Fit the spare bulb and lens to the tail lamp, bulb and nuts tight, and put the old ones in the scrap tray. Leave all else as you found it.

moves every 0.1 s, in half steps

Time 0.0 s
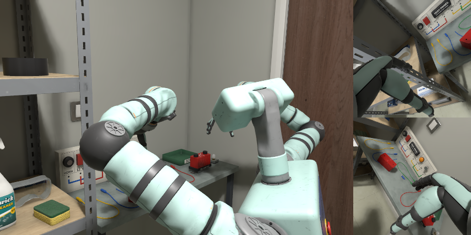C511 R546568542500600500409500543080t513490603i518589604m503590605e630561520 L468568461500600500591500458081t513510603i518411604m503410605e468536379

R501496496 L501496496
B502497502
B509490507
B517480514
B525470520
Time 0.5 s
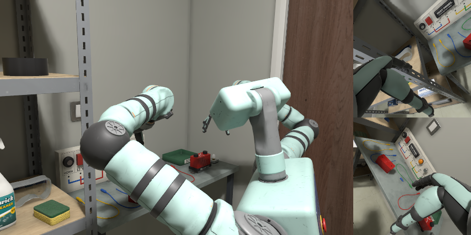C511 R540568546500600500408500540080t513490603i518589604m503590605e626561526 L465567463500600500592500460081t513510603i518411604m503410605e467536383

R497504513 L497502513 B532462525
B537457529
B540454532
B540454532
B539455531
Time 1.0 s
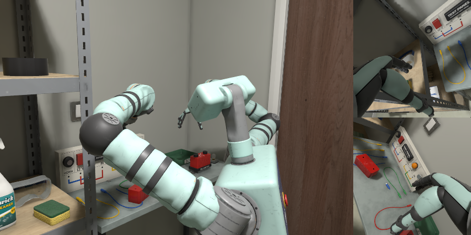C511 R514569574500600500404500529080t513490603i518589604m503590605e603561560 L449568483500600500596500471081t513510603i518411604m503410605e461536400

B535459528
B530465524
B523473519
B515482512
L506496489 B506492505
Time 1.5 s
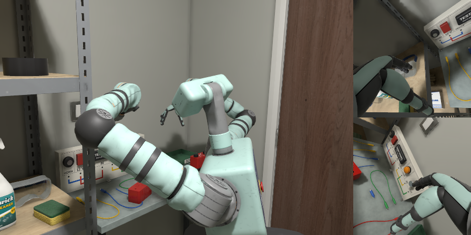C511 R496569589500600500403501522080t513490603i518589604m503590605e584561584 L437568493500600500598499478081t513510603i518411604m503410605e456535412

hold
hold
hold
hold
hold
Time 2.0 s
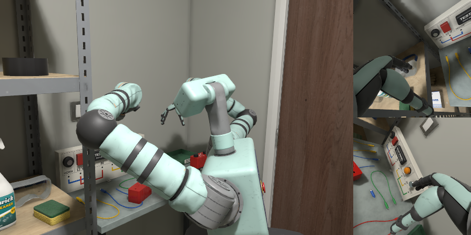C511 R497568588500600500402500522080t513490603i518589604m503590605e583561584 L438568492500600500598500478081t513510603i518411604m503410605e456536413

hold
hold
hold
hold
hold
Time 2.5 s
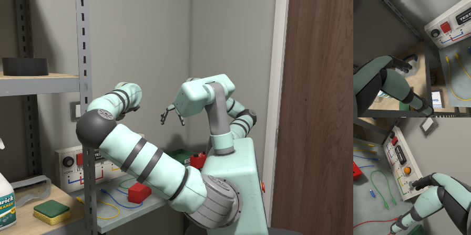C511 R497568587500600500402500522080t513490603i518589604m503590605e583561584 L438568492500600500598500478081t513510603i518411604m503410605e456536413

R501492498e504484495 L501492498e504490501
R504478498e514458486 L504478498e515470497
R507466495502500501500e519438482 L507464495e521454496
R508456493e518428484 L508456493500500503500e522446497
R507450495e513424487 L507450495e524444499
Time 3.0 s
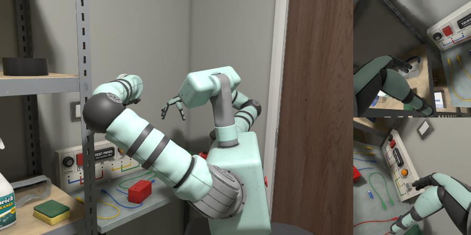C511 R498560587500600500402500522080t513490603i518589604m503590605e587549581 L439560492499600500598501478081t513510603i518411604m503410605e460526412

R502444497e507426491 L502444497e523444500
R498448499e505432494 L498448499e520450501
R498458499e505442497 L498458499e514456501
R500460497e506448499 L500462497e513460500
R502456497e504448498 L502458497e513458500
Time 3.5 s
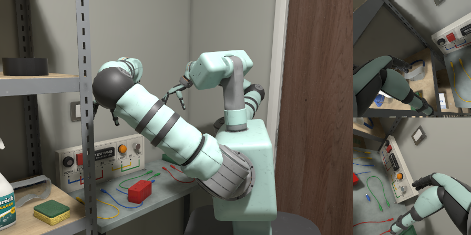C511 R498548587500600500402500522080t513490603i518589604m503590605e589531579 L439547492499600500598501478081t513510603i518411604m503410605e466512412

R502458497e504450498 L502460497e512460502
R501462496e503452500 L502462497e512462502
R500460497e502454501 L500460497e512462502
R501460498e502454501 L500462497e509462502
R500458497e502452501 L500460497e509462502
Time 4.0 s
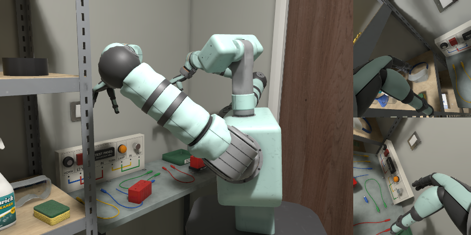C511 R498537588500600500403500522080t513490603i518589604m503590605e590518578 L439537492499600500598501478081t513510603i518411604m503410605e469501412

R500458497e502452501 L500458497e510460503
R501458498e502454501 L501460498e509460502
R501456498e502452501 L502460497e507460503
R500456497e500450500 L500456497501500498500e509458502
R501458496e500450500 L500458497e507460503
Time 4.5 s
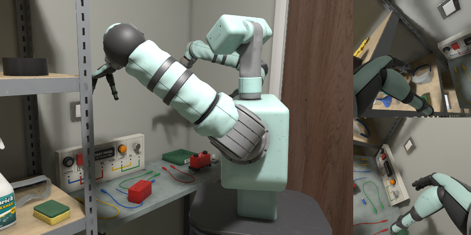C511 R497526588500600500402500522080t513490603i518589604m503590605e591504579 L439526492500600500598500478081t513510603i518411604m503410605e472489412

R500458497e500450500 L500460497e506460502
R500462497500500500500e501448498 L500464497e505460504
R500472497e502452497 L500474497e503466502
R500482497e501468496 L500486497e500482503
Re499486494
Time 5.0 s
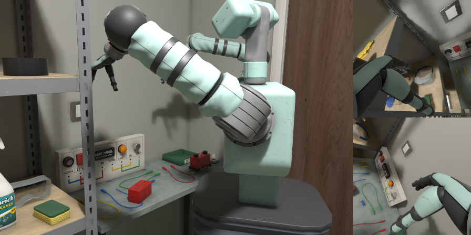C511 R497520588500600500402500522080t513490603i518589604m503590605e591491578 L438520492500600500598500478081t513510603i518411604m503410605e473480412

hold
hold
R502494497
hold
R502496494
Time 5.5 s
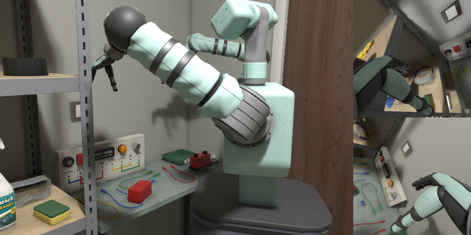C511 R497520588500600500402500522080t513490603i518589604m503590605e591491577 L438520492500600500598500478081t513510603i518411604m503410605e473480412

R496504492501498496500
R487518487503496490500
R476538478505494484500
R468556472508492481500
R462570470509492479500
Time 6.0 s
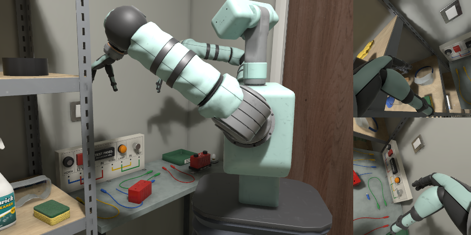C511 R491531583513599505402512517080t513490603i518589604m503590605e582495583 L438520492500600500598500478081t513510603i518411604m503410605e473480412

R462580467508494481500
R464586468508498486500e426586548
R470588473508504493500e435610543
R480588487505516504500e455638533
R490582503500528513500e473658517 Le499502502
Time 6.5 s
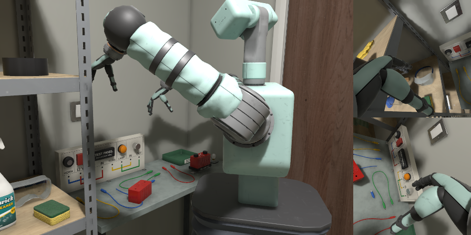C511 R483555578520598509405517524080t513490603i518589604m503590605e564521594 L438519492500600500598500478081t513510603i518411604m503410605e473480412

R508576525497544520500e497668498
R532572546495558522500e525666479
R558570565497570520500e545654459
R587568577496580517500e561636443
R611562579500584513500e571614434
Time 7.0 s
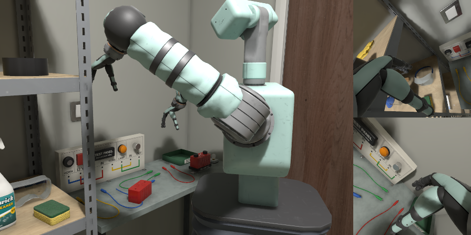C511 R497576595502600496436504576080t513490603i518589604m503590605e574564587 L438519492500600500598500478081t513510603i518411604m503410605e473480412

R626556573502580507500e571588431
R626546560504572501500e562564435
R613534541507560498500e552544444
R587522526505544497500e538528459
R550512512504524495500e520514478
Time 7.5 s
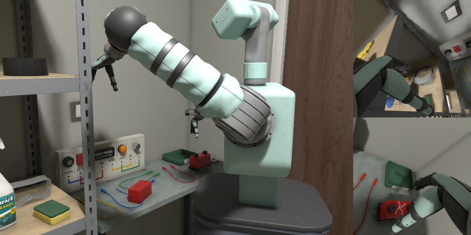C511 R526587609499600499487501599080t513490603i518589604m503590605e590581570 L438519492500600500598500478081t513510603i518411604m503410605e473480412

R516502502502508497500
hold
hold
hold
hold
hold
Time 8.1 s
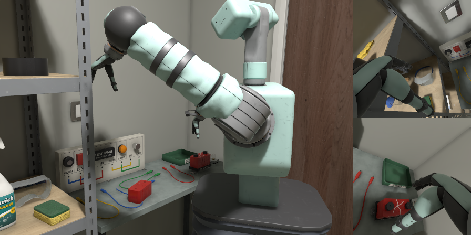C511 R527587609500600500488500599080t513490603i518589604m503590605e591581570 L438519492500600500598500478081t513510603i518411604m503410605e473480412

R501494496
R502492494
hold
hold
hold
R501494498e476526486
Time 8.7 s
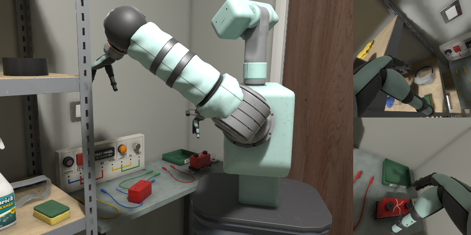C511 R527586609500600500488500599080t513490603i518589604m503590605e591581570 L438519492500600500598500478081t513510603i518411604m503410605e473480412

Re436562462
Re408576445
Re397568440
Re396552445
Re402536450
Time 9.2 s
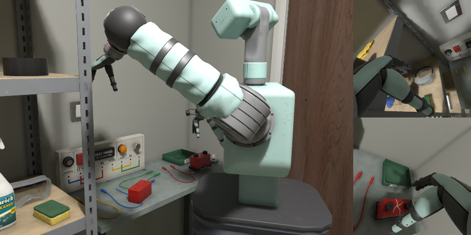C511 R526586609499600500488500599080t513490603i518589604m503590605e568597556 L438520492500600500598500478081t513510603i518411604m503410605e473480412

Re408522455
Re417512459
R502498497501504498500t500504501i500496501m500496500e437506467
R504504498501510498500t500510501i500490501m500490500e474504482
R503508500503514500500t500511501i500488501m500488500
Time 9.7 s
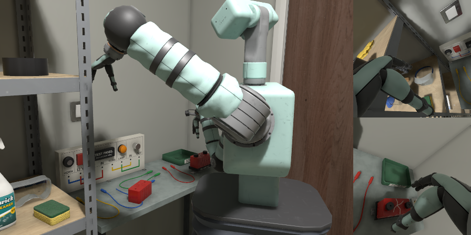C511 R527587609500600500491500600079t513494604i518584605m503586605e550600546 L438519492500600500598500478081t513510603i518411604m503410605e473480412

R504512501502518501500t500513500i500488500m500488500
R506514502500522500500t500511500i500489500m500488500
R506518502500528500500t500511500i500489500m500488500
R503522502500532500500t500513500i500489500m500488500
R505524504500534500500t500505500i500498500m500499500
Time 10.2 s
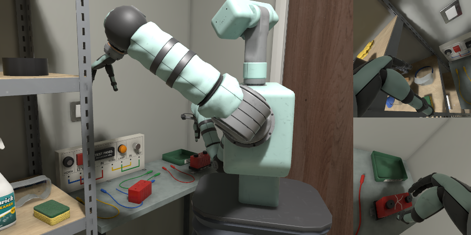C511 R528592610500600500515500599043t513511605i518566606m504567605e552602544 L438519492500600500598500478081t513510603i518411604m503410605e473480412

R505524504500534500500t501523495i500487497m500494498
R506524502500536500500t500501500i500496500m500496500
R506524502500536500500t500506499i500494499m500496499e494502495
R505524504500532500500t502523492i499483495m500489498e495500496
R505520504501528498500t500497501i500502501m500499501
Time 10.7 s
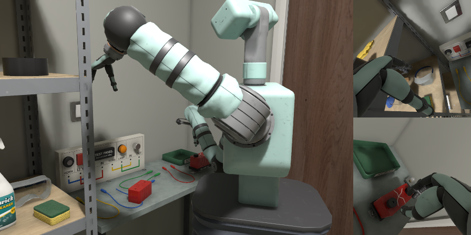C511 R529600612500600500546500589019t513526603i517555604m504560604e550602542 L438519492500600500598500478081t513510603i518411604m503410605e473480412

R505516504503526500500i500506501m500501501
R504514501502522501500
R503510500500516500500
R503504500500512500500
hold
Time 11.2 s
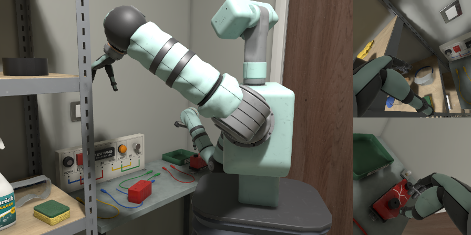C511 R529604613500600500562500579030t513519605i517561605m503561605e546602541 L438519492500600500598500478081t513510603i518411604m503410605e473480412

R502498497t500499500
hold
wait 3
R501496498
R503498500
hold
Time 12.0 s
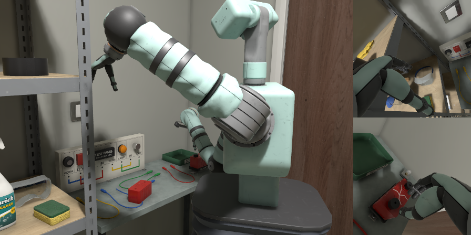C511 R529605613500600500562500579031t513518605i517561605m503561605e547602541 L438519492500600500598500478081t513510603i518411604m503410605e473480412

R501496498
hold
hold
R497514500
R493534502500502500500t500502500m500498500
R493540502t500506500i500494500m500495500
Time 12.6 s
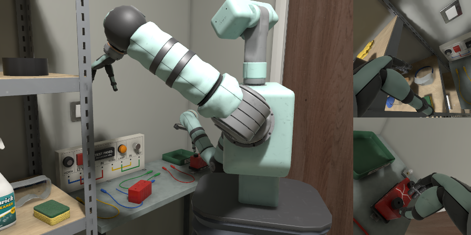C511 R528609614500600500562500578030t513518605i517561605m503561605e548602540 L438519492500600500598500478081t513510603i518411604m503410605e473480412

R497536500500502500500i500490500e523506500
R500522500t500505500i500493500m500495500
R501506498i500498500m500495500
Rt500501500m500497500
Rt502519494i500487496m500495498
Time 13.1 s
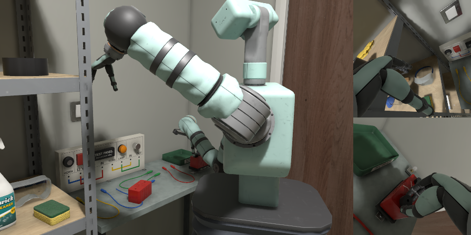C511 R528614614500600500563500578020t512522605i518556605m504554605e551603540 L438519492500600500598500478081t513510603i518411604m503410605e473480412

Rt505539479i499473488m500489494
Rt509550461i499463477m501482490
R501496498502498501500m501484491
R500496500502470501500t510549461i498462476m500483491
R499496504500434500500t508548463i498462477
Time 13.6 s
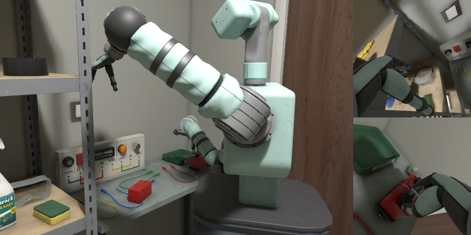C511 R528614613500600501556499583015t514526604i518555605m505552604e555603540 L438519492500600500598500478081t513510603i518411604m503410605e473480413

R498496506499416502500t506545467i498465480m499485492e620492526
R495496506499412502500t502541474i498469484m499489495
R493496505500410500500t498536480i499473488m499493497
R493496502500408500500t494530486i500477491m500498499
R492496501499410502500t491523491i500482494m500501500
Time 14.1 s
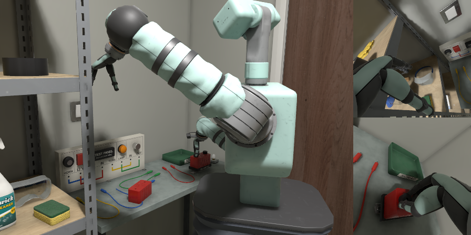C511 R529614614501600500479500598014t518525604i518555606m503549604e587597549 L439519492500600500598500478081t513510603i518411604m503410605e473480413

R493496499499410502500t492516495i499486496m500502500
R494498498502410501500t500508498i497492498m500501500
R500496497502414501500t505507498i499493498
R501496498500442503500t507512497i499491498m500498500
R501496498499476502500t507521493i499486495m501495498
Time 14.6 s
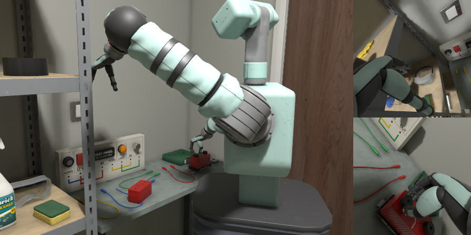C511 R527614614500600501419500558017t509523604i518554606m503553605e604584558 L438519492500600500598500478081t513510603i518411604m503410605e473480413

R500496497t507534485i499477490m501491496
Rt509543474i498469483m501487494
Rt508538480i500473487m500490496
Rt503517494i502487495m500496498
Rt501499500i499501500m500501500
